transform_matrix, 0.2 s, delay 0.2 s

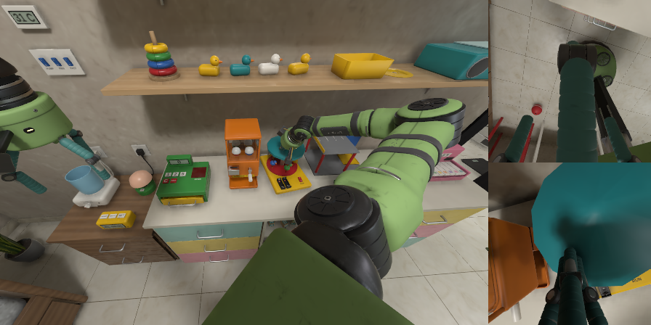R 367 -633 202, 45 -33 -83, -46 -88 10, 2. L 488 -10 454, 0 0 -100, 0 -100 0, 102. Camera 104 -62 696, 47 -53 -70, -75 -66 0
right matrix: 0.765 -0.462 0.450 0.367 -0.340 -0.882 -0.327 -0.633 0.548 0.097 -0.831 0.202; gripper: 0.002
left matrix: 1.000 0.000 0.000 0.488 0.000 -1.000 0.000 -0.010 0.000 0.000 -1.000 0.454; gripper: 0.102

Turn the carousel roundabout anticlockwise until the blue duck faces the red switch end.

right matrix: 0.760 -0.469 0.451 0.343 -0.345 -0.878 -0.332 -0.643 0.551 0.097 -0.829 0.197; gripper: 0.000
left matrix: 1.000 0.000 0.000 0.487 0.000 -1.000 0.000 -0.010 0.000 0.000 -1.000 0.455
